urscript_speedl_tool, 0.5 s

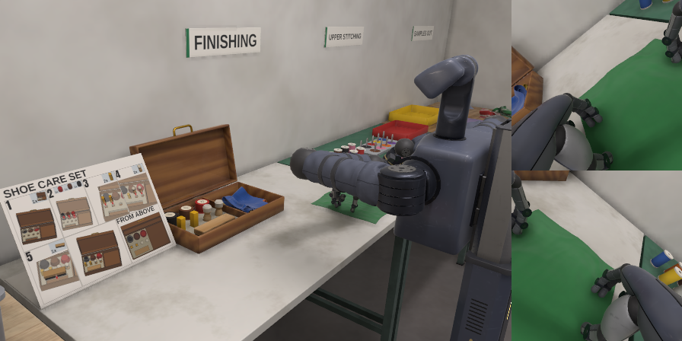R 467 659 1689, -7 100 -6, -85 -3 53, 47, tips 15 16 125, 23 77 125, 7 78 125, -10 40 66, -22 39 59. L 346 660 1534, 4 100 8, 72 2 -69, 47, tips 15 -16 125, 24 -77 125, 6 -78 125, -10 -40 66, -21 -39 59. Base. Camera 680, 1 33 94, 100 -3 0

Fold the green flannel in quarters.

speedl(in_tool([0.000, 0.000, 0.016, 0.00, 0.00, 0.00]), a=5) # right
rq_move(132) # right
set_thumb([0.000, 0.000, 0.000]) # right
set_index([0.000, 0.000, 0.000]) # right
set_middle([0.000, 0.000, 0.000]) # right
set_ring([0.000, 0.000, 0.000]) # right
set_little([0.000, 0.000, 0.000]) # right
speedl(in_tool([0.000, 0.001, 0.012, 0.00, 0.00, 0.00]), a=5) # left
rq_move(131) # left
set_thumb([0.000, 0.000, 0.000]) # left
set_index([0.000, 0.000, 0.000]) # left
set_middle([0.000, 0.000, 0.000]) # left
set_ring([0.000, 0.000, 0.000]) # left
set_little([0.000, 0.000, 0.000]) # left
set_base([0.000, 0.000, 0.000])
